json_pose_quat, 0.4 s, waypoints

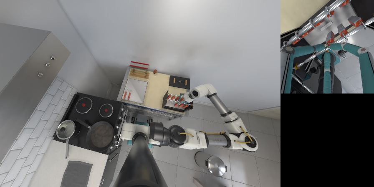R 342 -348 232, 2 9 -100, -94 -33 -5, 13, tips 0 -13 199, 12 7 199, -11 7 199. Camera 29 -4 1133, 36 6 -93, 14 -99 -1
{"arm": {"position": [0.342, -0.348, 0.232], "rotation": [0.044, -0.815, 0.578, 0.019], "gripper": 0.013, "thumb": [0.000, -0.013, 0.199], "index": [0.012, 0.007, 0.199], "middle": [-0.011, 0.007, 0.199]}}

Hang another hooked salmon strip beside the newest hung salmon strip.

{"arm": {"position": [0.343, -0.345, 0.247], "rotation": [0.041, -0.814, 0.580, 0.017], "index": [0.011, 0.006, 0.199], "middle": [-0.011, 0.006, 0.199]}}
